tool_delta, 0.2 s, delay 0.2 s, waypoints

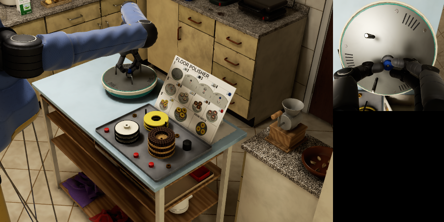R -194 1277 2174, 0 100 0, 78 0 63, 14, tips 0 -22 159, 15 16 160, -15 14 161. Base. Camera 1393, 0 58 81, 100 -1 0

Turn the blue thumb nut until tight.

R502499500500500499487t500501499i500499499m500499499 B500500500
